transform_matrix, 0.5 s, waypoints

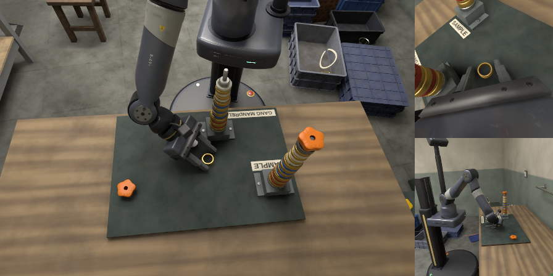R 535 6 28, 16 74 -65, 98 -21 1, 48. Base. Camera 820 31 674, -47 -5 -88, -18 98 4
matrix: 0.129 0.979 0.161 0.535 0.640 -0.206 0.740 0.006 0.758 0.008 -0.653 0.028; gripper: 0.048
base: 0.000 0.000 0.000

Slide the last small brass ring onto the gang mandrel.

matrix: 0.129 0.978 0.161 0.536 0.640 -0.206 0.740 0.007 0.757 0.008 -0.653 0.028; gripper: 0.024
